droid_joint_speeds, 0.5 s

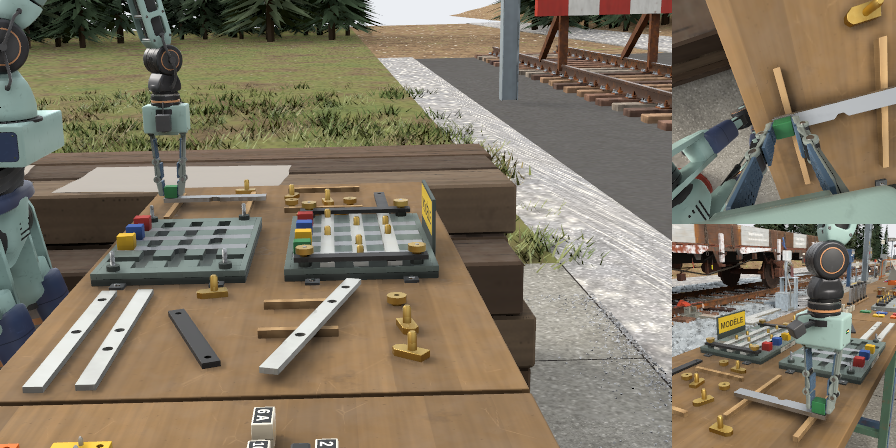R joints -32 33 2 132 -5 16 -51, 322 189 49, 0 -1 -100, 100 -1 0, 29. Torso joints 439. Base. Camera 675 -1828 439, 1 97 -24, 100 -1 -2

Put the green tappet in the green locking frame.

[-0.02, -0.13, -0.02, 0.02, 0.07, 0.10, -0.06, 0.86, -0.001, 0.000, 0.000, 0.000]
